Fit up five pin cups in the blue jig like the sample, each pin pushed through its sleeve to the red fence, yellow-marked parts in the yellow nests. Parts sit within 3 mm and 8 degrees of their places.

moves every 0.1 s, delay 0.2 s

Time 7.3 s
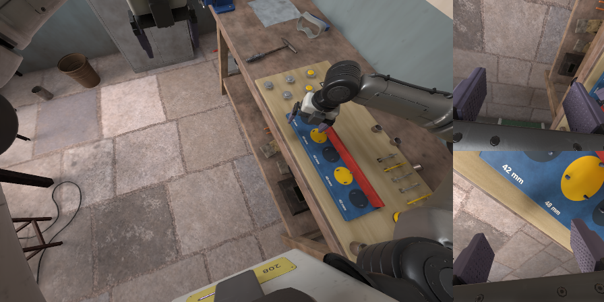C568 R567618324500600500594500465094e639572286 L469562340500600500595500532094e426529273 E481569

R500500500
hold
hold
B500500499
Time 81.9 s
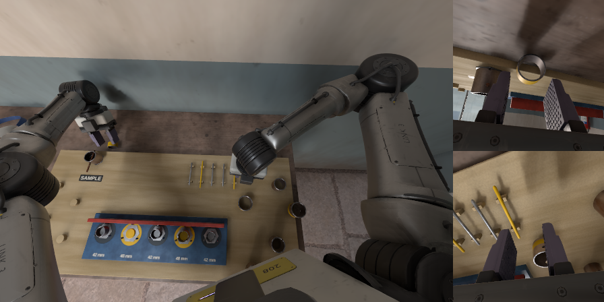C568 R515624281500600500599500484034e586570320 L387637313510579440599500516043e397576264 E481569

L500506500
L500506500
L500506500
L500506500
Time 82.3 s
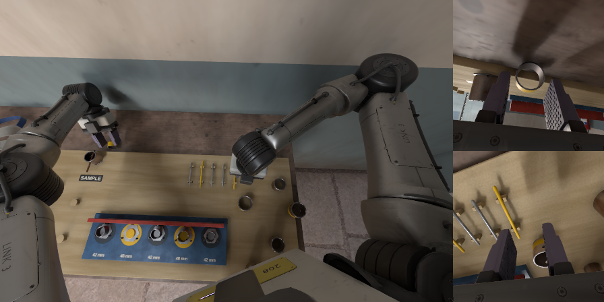C568 R515624281500600500599500484034e586570320 L387639313510579439599500516043e398578265 E481569

L499506500
L500506500
L500504500
L500502500
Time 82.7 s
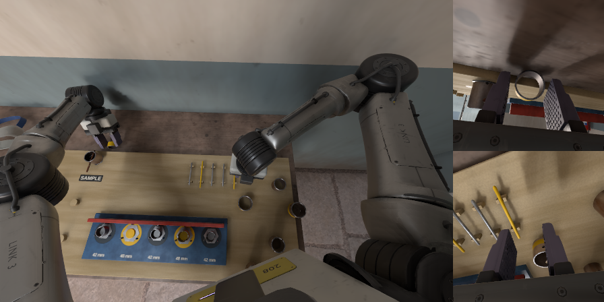C568 R515624281500600500599500484034e586570320 L387642313510579439599500516043e399580265 E481569

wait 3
L500500500500500500460
L500500500500500500460
L500500500500500500460
hold
L500500500500500500461
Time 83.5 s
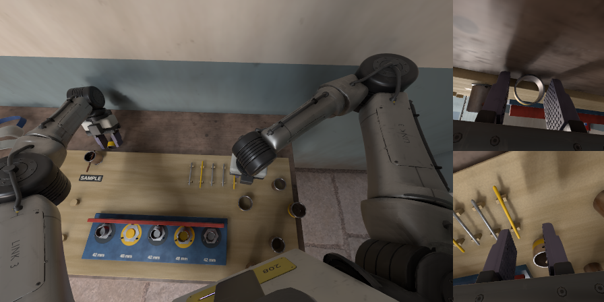C568 R515624281500600500599500484034e586570320 L387643313510579439599500516043e399580265 E481569

hold
hold
hold
L500494500
L500485501
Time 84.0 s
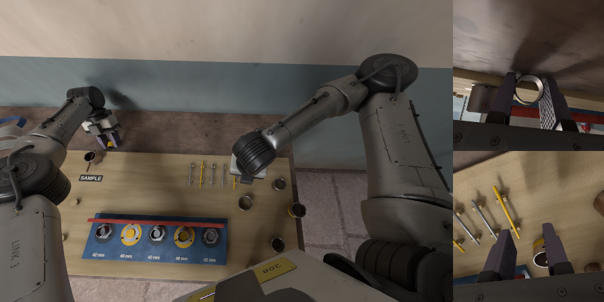C568 R515624281500600500599500484034e586570320 L387643313510579439599500516031e399580265 E481569

L499475501505500501500
L499469502513500502500e468464476
L500467500520500503500
L505474492523500504500
